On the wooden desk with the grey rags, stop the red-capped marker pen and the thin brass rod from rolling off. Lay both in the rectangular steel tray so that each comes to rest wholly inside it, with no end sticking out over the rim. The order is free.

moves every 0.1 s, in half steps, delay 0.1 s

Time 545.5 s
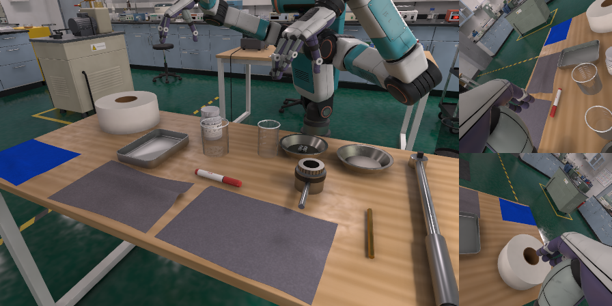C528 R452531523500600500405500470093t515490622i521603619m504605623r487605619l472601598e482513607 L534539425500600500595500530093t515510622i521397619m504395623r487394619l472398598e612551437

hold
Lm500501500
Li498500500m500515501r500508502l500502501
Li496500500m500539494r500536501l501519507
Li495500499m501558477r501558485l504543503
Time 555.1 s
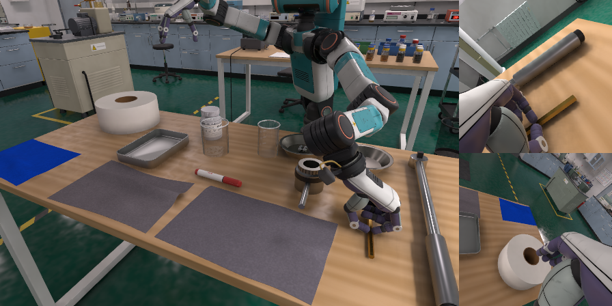C528 R452531522500600500405500470093t515490622i521603619m504605623r487605619l472601598e482513607 L562606360497600493408500539000t518462604i519445603m507467577r492471570l483469561e590568438

L486468510500508498500m500501496r500501496
L480458513500512498500
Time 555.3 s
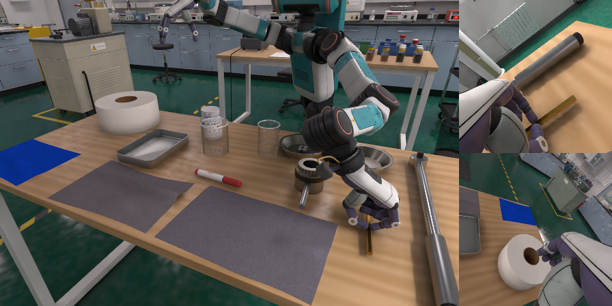C528 R452531522500600500405500470093t515490622i521603619m504605623r487605619l472601598e482513607 L561604361498600494409500541000t518462604i519445603m507468575r492472568l483469558e591568438

L472444520500516498500m500500497r500500497l500500499
L463434526501522496500
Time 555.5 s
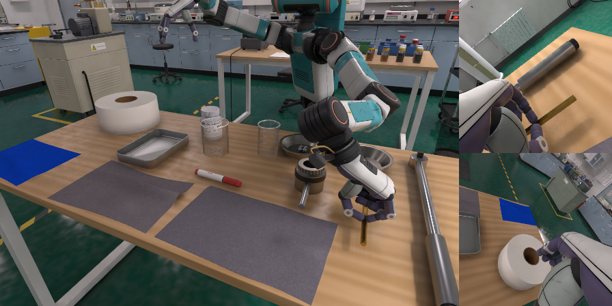C528 R452531522500600500405500470093t515490622i521603619m504605623r487605619l472601598e482513607 L558599362498600494411501545000t518462604i519445603m507468573r492472566l483469557e591567438

L450430532501530496500
L437436538501534496500m500499498r500499498e503470494
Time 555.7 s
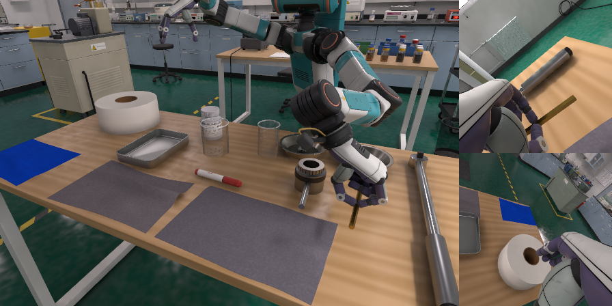C528 R452531522500600500405500470093t515490622i521603619m504605623r487605619l472601598e482513607 L554591365499600494415503553000t518462604i519446603m507468572r492472565l483469557e591565437

L432450542501536496500e505464493
L432464542500538498500e499480496
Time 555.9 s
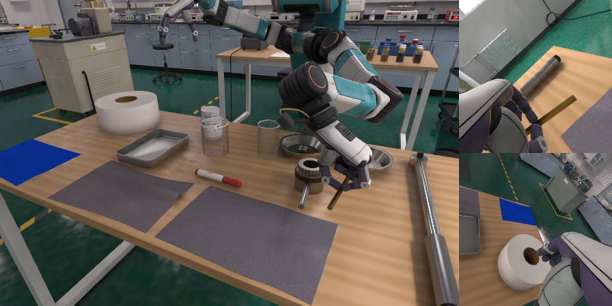C528 R452531522500600500405500470093t515490622i521603619m504605623r487605619l472601598e482513607 L547585370500600494423504564000t518462604i519446603m507468571r492471565l483469557e591563437

L430478543500538498500e490498500
L428486543500538498500
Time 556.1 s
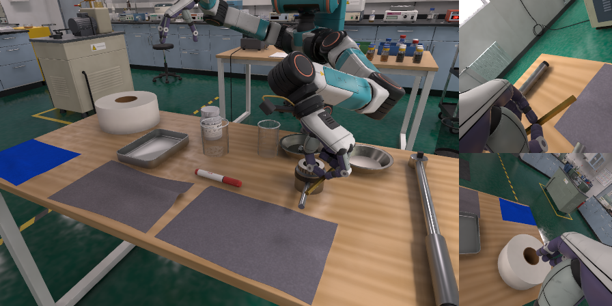C528 R452531522500600500405500470093t515490622i521603619m504605623r487605619l472601598e482513607 L539582374500600494434505575000t518462604i519446603m507467570r492471564l483469557e591560436

L428488543500538498500
L428488543502538498500
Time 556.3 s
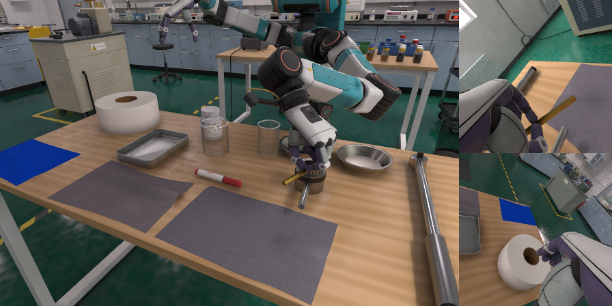C528 R452531522500600500405500470093t515490622i521603619m504605623r487605619l472601598e482513607 L531580379501600493445506583000t518462604i519446603m507467570r492471564l483469557e589561436

L430488543500538498500
L434486544500538500500
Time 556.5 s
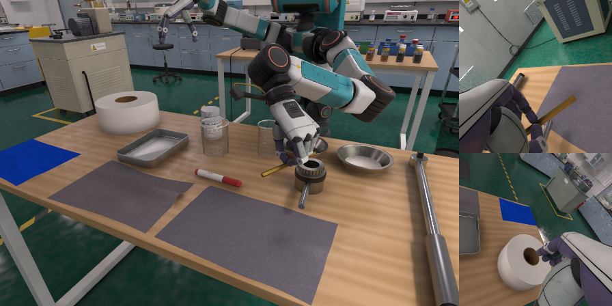C528 R452531522500600500405500469093t515490622i521603619m504605623r487605619l472601598e482513607 L523579384501600494458506590000t518462604i519446603m507467570r492471564l483469557e586562437

L430488545500538500500
L426488545500538498500
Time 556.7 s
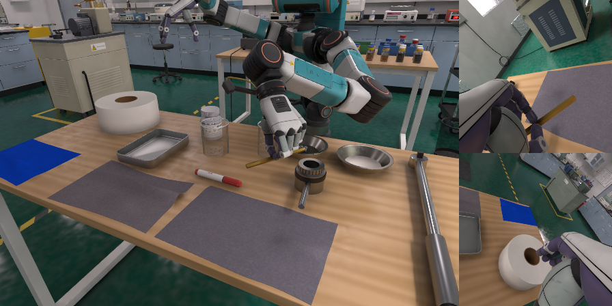C528 R452531522500600500405500469093t515490622i521603619m504605623r487605619l472601598e482513607 L517578388500600494471506595000t518462604i519446603m507467570r492471564l483469557e584563437

L424490544500538498500
L428490543498538500500
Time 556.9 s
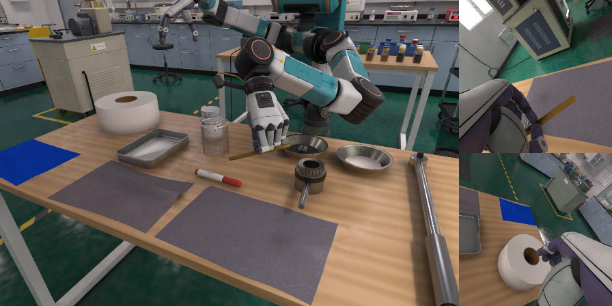C528 R452531522500600500405500470093t515490622i521603619m504605623r487605619l472601598e482513607 L508577393501600494485506599000t518462604i519446603m507467570r492471564l483469557e580563438

L432492546498538500500
L434496546500538500500
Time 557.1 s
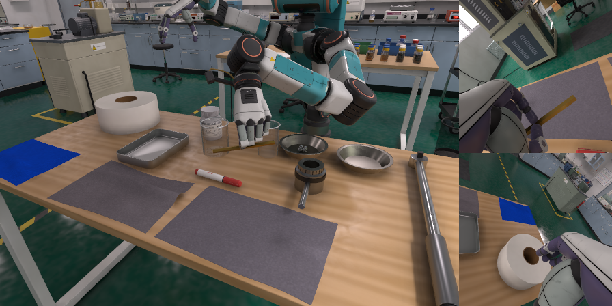C528 R452531523500600500405500470093t515490622i521603619m504605623r487605619l472601598e482513608 L500576399500600493500507600000t518462604i519446603m507467570r492471564l483469557e575564439

L436500544502536502500e479502505
L438504547502536502500
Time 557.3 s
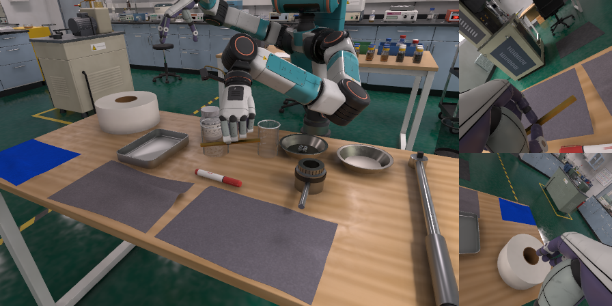C528 R452531523500600500405500470093t515490622i521603619m504605623r487605619l472601598e482513607 L492576404499600493514507599000t518462604i519446603m507467570r492471564l483469557e572565440

L435506548502538502500
R502498502 L435508550502538502500
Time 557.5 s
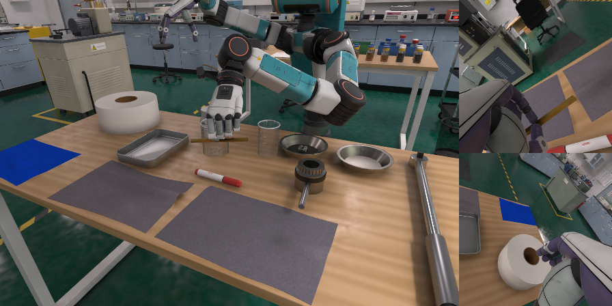C528 R452531522500600500405500470093t515490622i521603619m504605623r487605619l472601598e482514607 L485577409498600494528507596000t518462604i519446603m507467570r492471564l483469557e570565440

L437510551501538504500
L437512551501538504500
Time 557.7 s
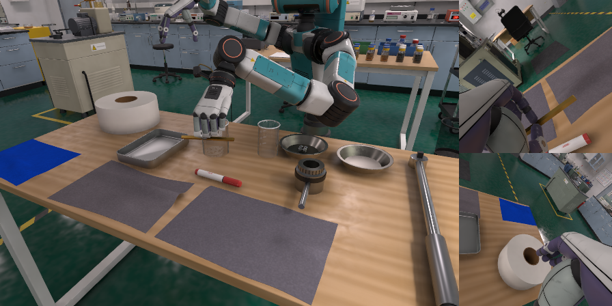C528 R452531522500600500405500470093t515490622i521603619m504605623r487605619l472601598e482514607 L478578414496600495541506591000t518462604i519446603m507467570r492471564l483469557e566566442

L435512550502536502500
L435512550504536503500
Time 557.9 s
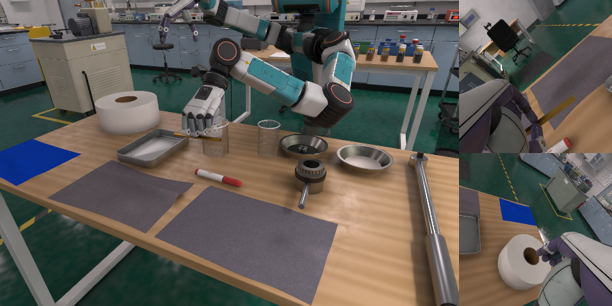C528 R452531523500600500405500470093t515490622i521603619m504605623r487605619l472601598e482514607 L471580420495600496554506584000t518462604i519446603m507467570r492471564l483469557e564568443

L435510550504538503500
L437510549502538502500
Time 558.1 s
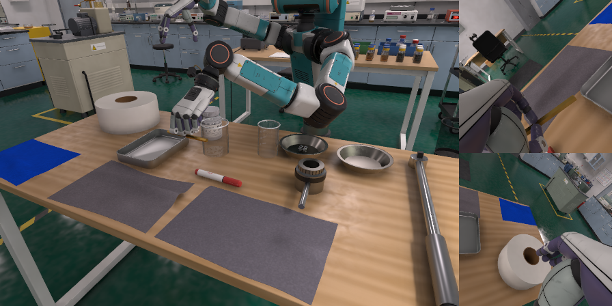C528 R452531523500600500405500470093t515490622i521603619m504605623r487605619l472601598e482514607 L464581425494600498565506576000t518462604i519446603m507467570r492471564l483469557e559569445

L435510550502538502500t499496497r500500498
L435514550504538503500
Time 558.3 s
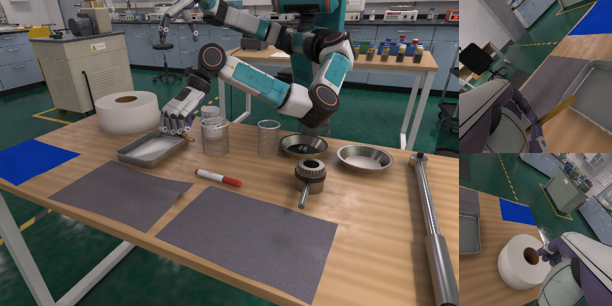C528 R452531523500600500405500470093t515490622i521603619m504605623r487605619l472601598e482514607 L457582431493600500575505566000t518462604i519446603m507467570r492471564l483469557e555570447

L435516550503538505500e464498521
L437520549501538504500
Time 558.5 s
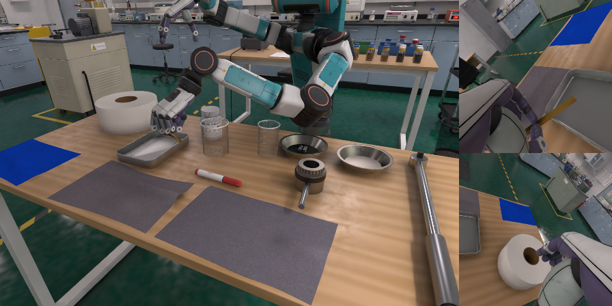C528 R452531523500600500405500470093t515490622i521603619m504605623r487605619l472601598e482514607 L449584436493600502584505554000t518462604i519445603m507467570r492471564l483469556e551570450

L438526547501536504500
R500500498 L440532545501536504500
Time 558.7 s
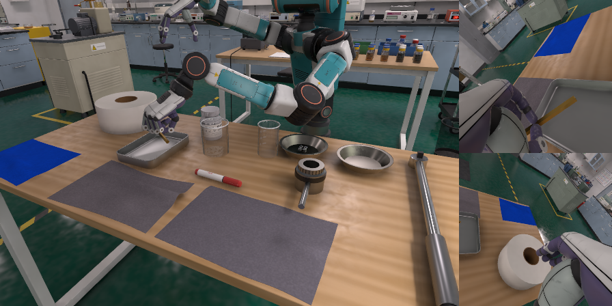C528 R452531523500600500405500470093t515490622i521603619m504605623r487605619l472601598e482513607 L443586442492600504591506542000t518462604i519445603m507467570r492471564l483469556e547569452

L447534538501532506500
R502498500 L456530531501526506500
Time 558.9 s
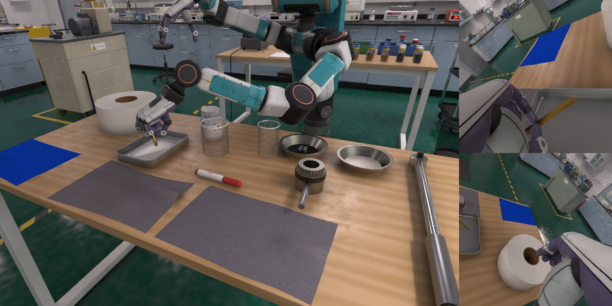C528 R452531522500600500405500470093t515490622i521603619m504605623r487605619l472601598e482513607 L436590446491599505595507529000t518462604i519445603m507467570r492471564l483469556e542570456

L468526523499520504500
L477518515499514504500
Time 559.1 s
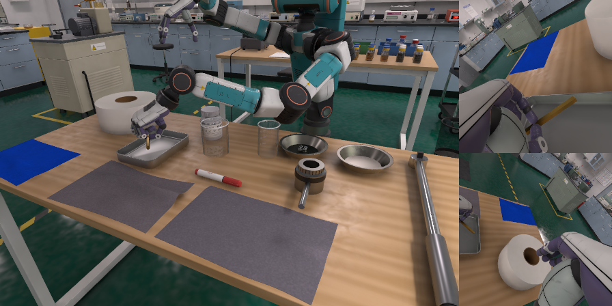C528 R452531522500600500405500470093t515490622i521603619m504605623r487605619l472601598e482513607 L431594450490599506598509520000t518462604i519445603m507467570r492471564l483469556e539571459

R502498500 L491508507
hold
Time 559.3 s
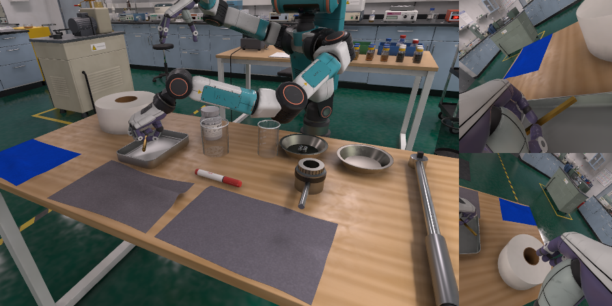C528 R452531522500600500405500470093t515490622i521603619m504605623r487605619l472601598e482513607 L429596451489599507598510516000t518462604i519445603m507467570r492471564l483469556e537571460

hold
L500498500
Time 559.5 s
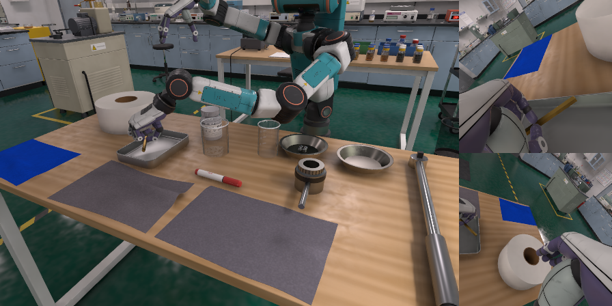C528 R452531522500600500405500470093t515490622i521603619m504605623r487605619l472601598e482513607 L429596451489599507598510516000t518462604i519445603m507467570r492471564l483469556e537571461

hold
L502500500
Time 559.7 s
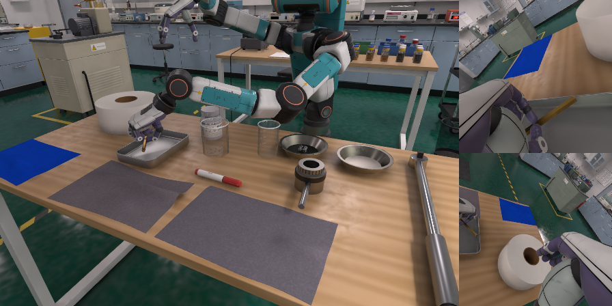C528 R452531522500600500405500470093t515490622i521603619m504605623r487605619l472601598e482513607 L429596451489599507598510516000t518462604i519445603m507467570r492471564l483469556e537571461

L502512500
L500526500
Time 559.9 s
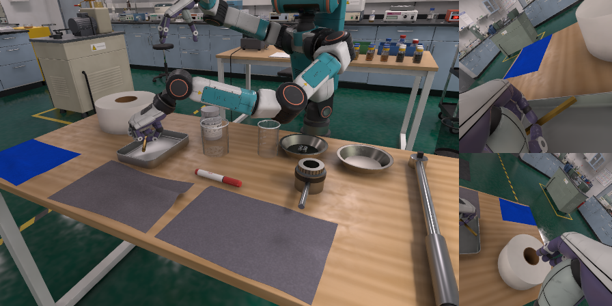C528 R452531522500600500405500470093t515490622i521603619m504605623r487605619l472601598e482513607 L429596451489599507598510516000t518462604i519445603m507467570r492471564l483469556e537571461

L500530500
L502526500500502502500
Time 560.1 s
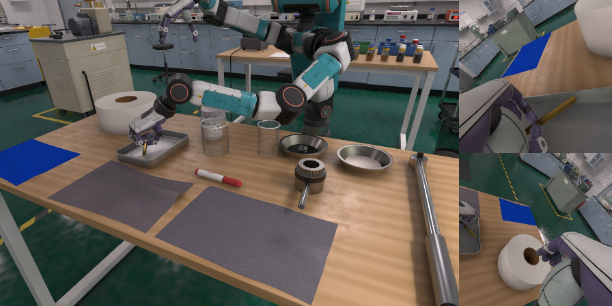C528 R452531522500600500405500470093t515490622i521603619m504605623r487605619l472601598e482513607 L429600451489599507598510516000t518462604i519445603m507467570r492471564l483469556e537573461

L502524500
R499502496 L503530496
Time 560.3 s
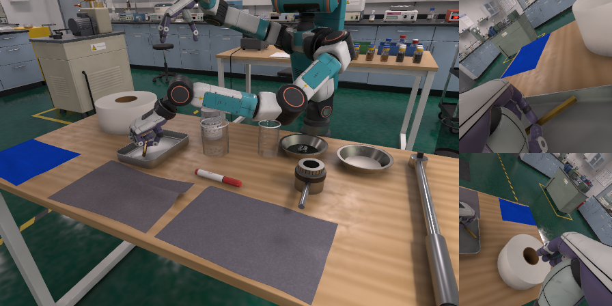C528 R452530523500600500405500470093t515490622i521603619m504605623r487605619l472601598e482513607 L429600451487599506598512515000t518462604i519445603m507467570r492471564l483469556e538574461

L503532494
R499502492 L499504494500500500500
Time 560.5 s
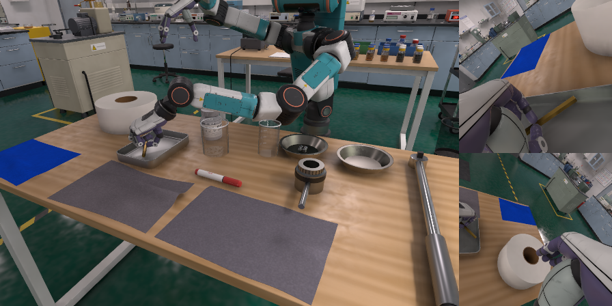C528 R452531524500600500405500470093t515490622i521603619m504605623r487605619l472601598e482513607 L428601452487599506598512515000t518462604i519445603m507467570r492471564l483469556e538574461

hold
hold
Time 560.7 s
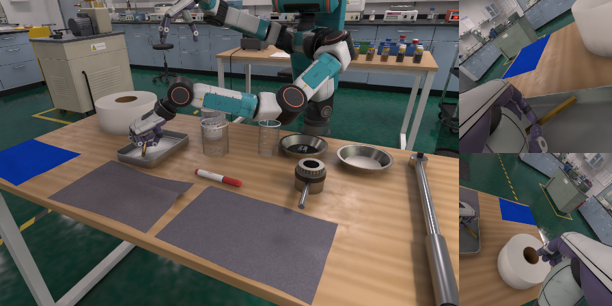C528 R452531523500600500405500470093t515490622i521603619m504605623r487605619l472601598e482514607 L428600451486599506598513515000t518462604i519445603m507467570r492471564l483469556e537574462

L504512499
hold
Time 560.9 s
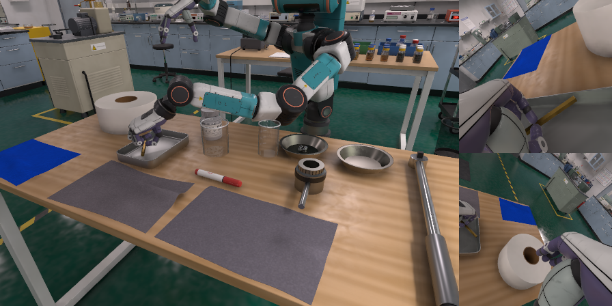C528 R452531523500600500405500470093t515490622i521603619m504605623r487605619l472601598e482514607 L428600451486599506598513515000t518462604i519445603m507467570r492471564l483469556e537574461

L499502496500500500500
Le503492494
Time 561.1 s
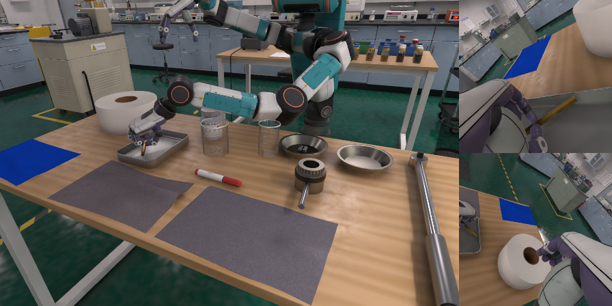C528 R452531523500600500405500470093t515490622i521603619m504605623r487605619l472601598e482514607 L428599451486599506598513515000t518462604i519445603m507467570r492471564l483469556e537574461

Le506486489
Le506484487
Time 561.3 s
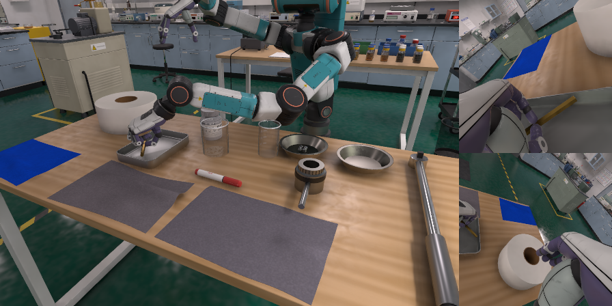C528 R452531522500600500405500470093t515490622i521603619m504605623r487605619l472601598e482514607 L428600451486599505598513515000t518462604i519445603m507467570r492471564l483469556e537573461

hold
hold
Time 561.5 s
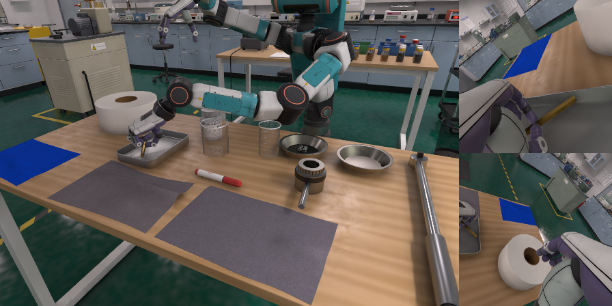C528 R452531522500600500405500470093t515490622i521603619m504605623r487605619l472601598e482514607 L428600451486599505598513515000t518462604i519445603m507467570r492471564l483469556e538572459

hold
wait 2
Le503490492
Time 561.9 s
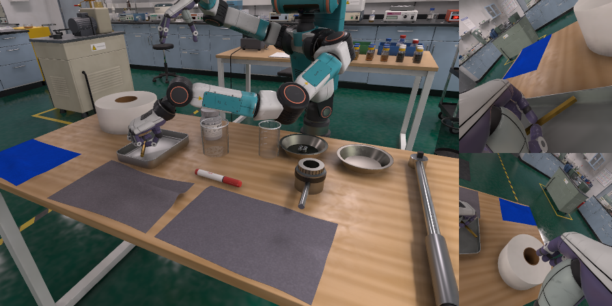C528 R452531522500600500405500470093t515490622i521603619m504605623r487605619l472601598e482514607 L428600451486599506598513515000t518462604i519445603m507467570r492471564l483469556e538571459

L500498500e506476485
Le507466481
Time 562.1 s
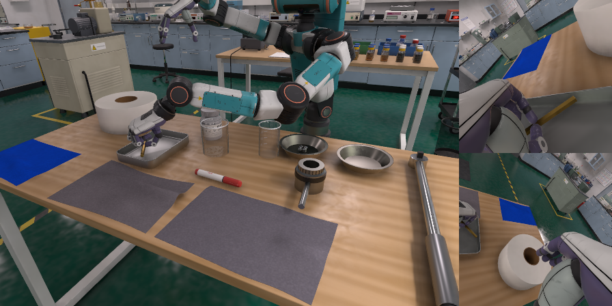C528 R452531522500600500405500470093t515490622i521603619m504605623r487605619l472601598e482514607 L427600451486599506598513515000t518462604i519445603m507467570r492471564l483469556e538570459

Le507464483
L502498500e507464483
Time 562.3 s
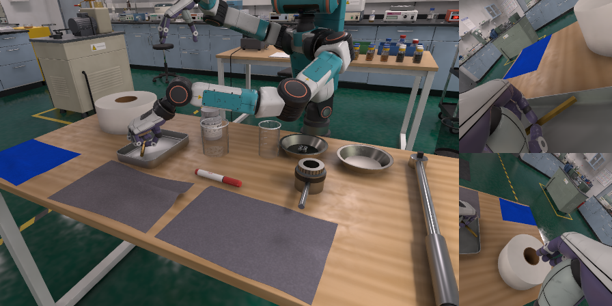C528 R452531522500600500405500470093t515490622i521603619m504605623r487605619l472601598e482514607 L427600451486599506598513515000t518462604i519445603m507467570r492471564l483469556e539567457

Le504462486
Le504462488
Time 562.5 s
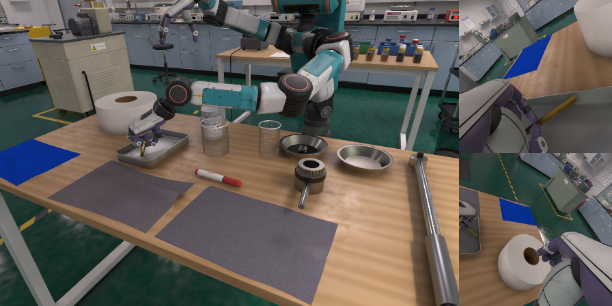C528 R452531522500600500405500470093t515490622i521603619m504605623r487605619l472601598e482514607 L427600451486599505598513515000t518462604i519445603m507467570r492471564l483469556e540563455

Le502462490
Le501464492
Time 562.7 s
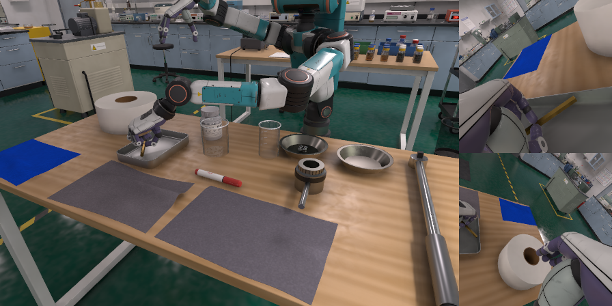C528 R452531522500600500405500470093t515490622i521603619m504605623r487605619l472601598e482514607 L427600451486599506598513515000t518462604i519445603m507467570r492471564l483469556e540559454

Le501464494
Le498462498
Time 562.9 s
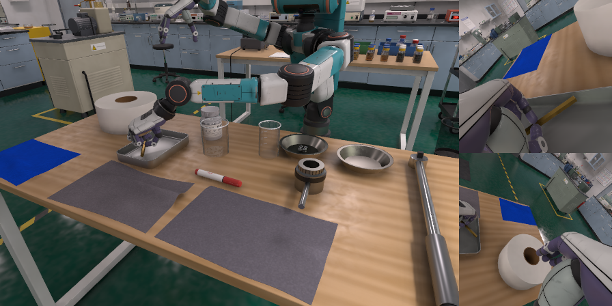C528 R452531522500600500405500470093t515490622i521603619m504605623r487605619l472601598e482514607 L428600451486599506598513515000t517462604i519445603m507467570r492471564l483469556e540555453

Le498462500
Le496462501
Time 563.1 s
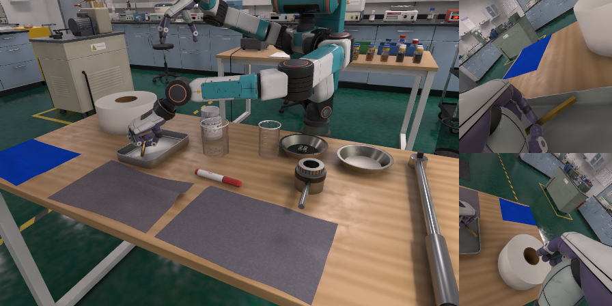C528 R452531522500600500405500470093t515490622i521603619m504605623r487605619l472601598e482514607 L428600451486599506598513515000t517462604i519445603m507467570r492471564l483469556e540551452

L502500500e496468501
Le500482500
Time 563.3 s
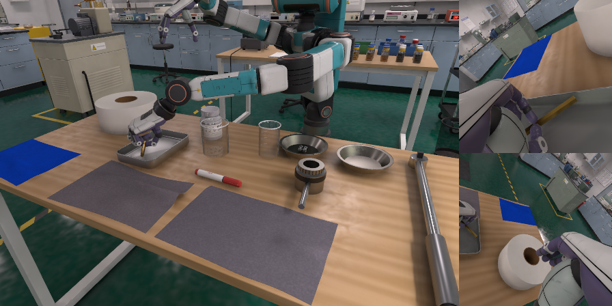C528 R452531522500600500405500470093t515490622i521603619m504605623r487605619l472601598e482514607 L428600451486599506598513515000t517462604i519445603m507467570r492471564l483469556e540546452

hold
hold
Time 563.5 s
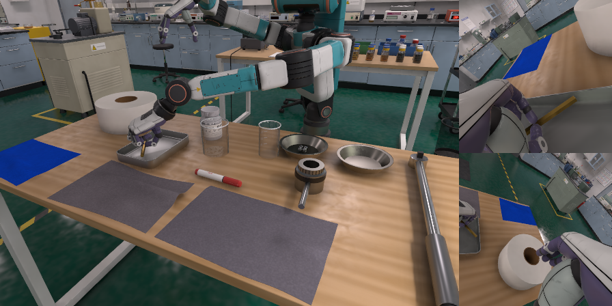C528 R452531522500600500405500470093t515490622i521603619m504605623r487605619l472601598e482514607 L428600451486599506598513515000t517462604i519445603m507467570r492471564l483469556e540544452

hold
L502508500500500498500
